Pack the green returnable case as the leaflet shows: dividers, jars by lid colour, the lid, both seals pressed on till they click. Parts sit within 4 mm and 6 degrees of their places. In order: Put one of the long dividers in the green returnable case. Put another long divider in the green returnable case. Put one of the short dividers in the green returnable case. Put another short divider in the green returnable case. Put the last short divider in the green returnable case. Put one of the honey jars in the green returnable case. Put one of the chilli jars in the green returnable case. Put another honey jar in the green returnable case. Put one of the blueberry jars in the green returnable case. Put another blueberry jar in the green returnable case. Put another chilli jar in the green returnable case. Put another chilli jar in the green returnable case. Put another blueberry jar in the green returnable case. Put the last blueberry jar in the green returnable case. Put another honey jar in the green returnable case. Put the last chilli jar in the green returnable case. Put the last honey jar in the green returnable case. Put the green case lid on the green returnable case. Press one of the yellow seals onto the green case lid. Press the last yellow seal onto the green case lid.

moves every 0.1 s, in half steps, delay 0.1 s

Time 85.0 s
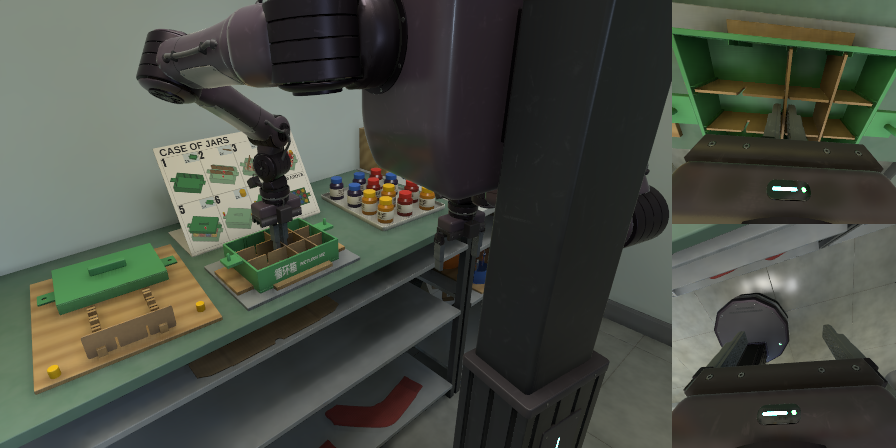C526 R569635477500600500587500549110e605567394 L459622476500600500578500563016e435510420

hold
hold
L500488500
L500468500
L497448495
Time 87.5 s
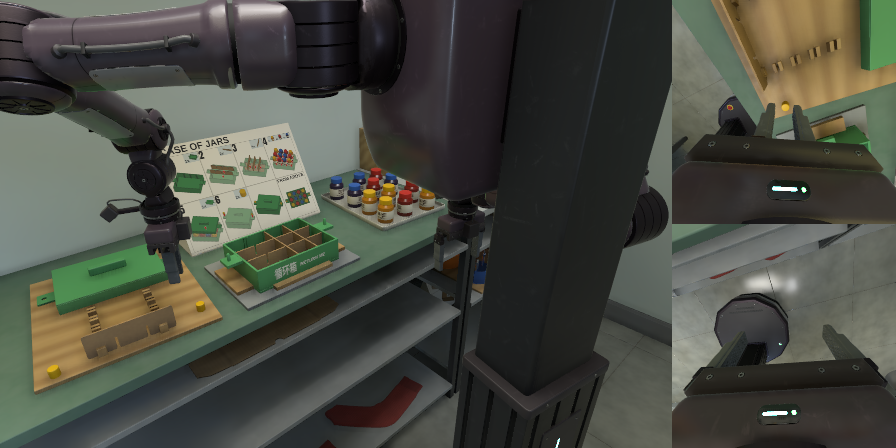C526 R569635477500600500587500549110e605567395 L413609425500600500479500598025e418502361

L450506438500464500500
L453506444500466500500
L461506451500470500500
L472504463498478501500
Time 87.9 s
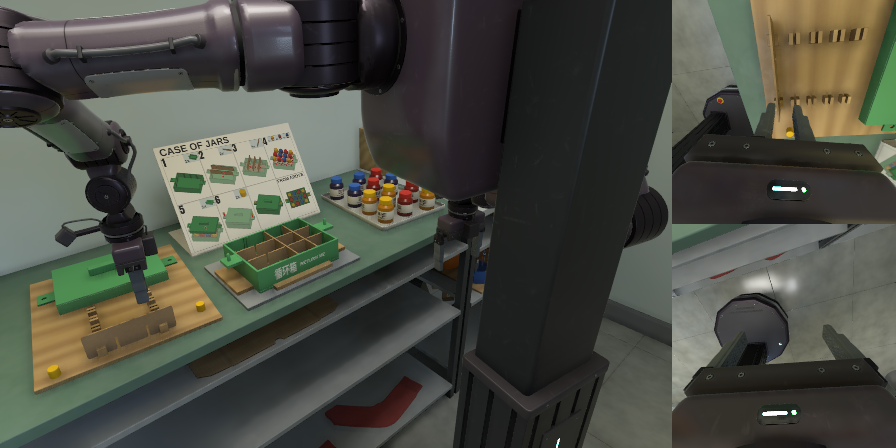C526 R569635476500600500587500549110e605567395 L401611412500600500453500588025e421503351

L482500478499486503500
L493498490501494502500
L500498496500498500500
hold
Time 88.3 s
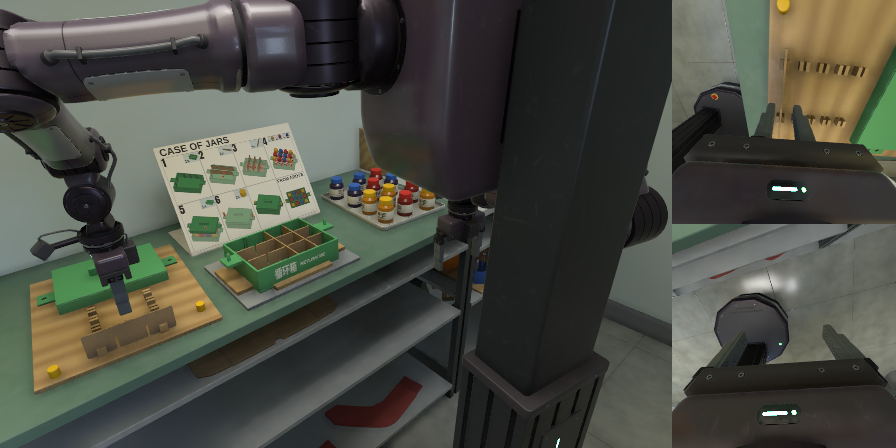C526 R569635477500600500587500549110e605567395 L396612406500600500443500582025e422503348

hold
L505518497
L506538495501502502500
L506546495
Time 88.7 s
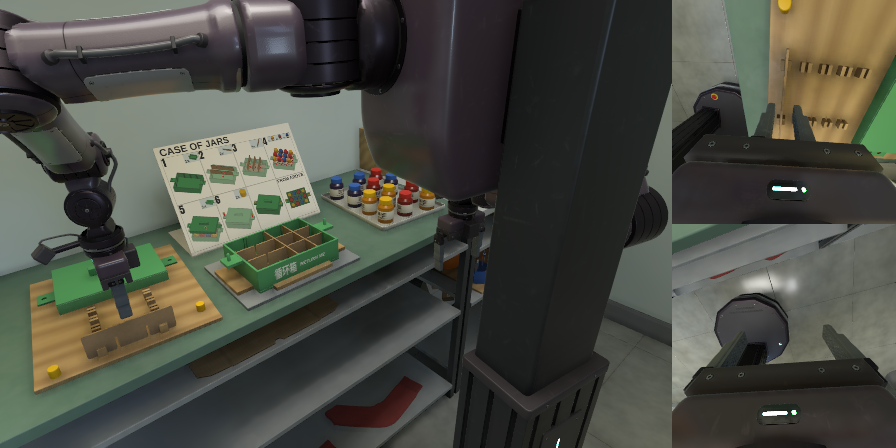C526 R569635477500600500587500549110e605567395 L397615405500600499443500582025e421504349

L504544498500500500475
L503528501
L502510499
L504502498
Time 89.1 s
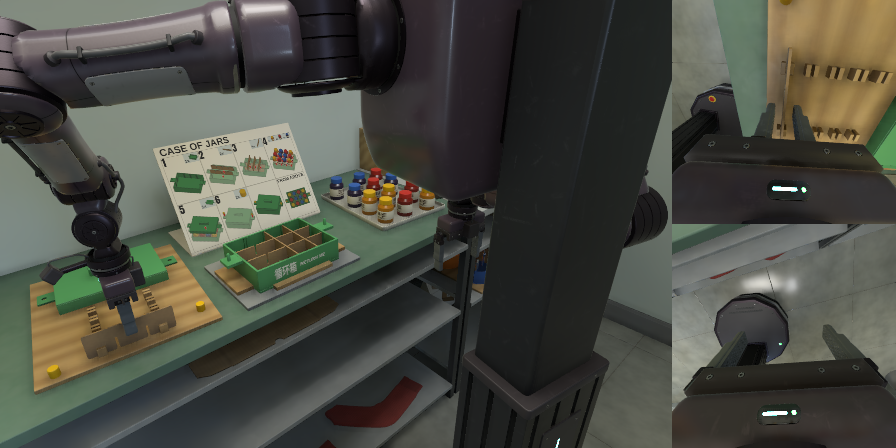C526 R569635477500600500587500549110e605567395 L397623405500600500443500582025e420506353

hold
hold
hold
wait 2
L502478499
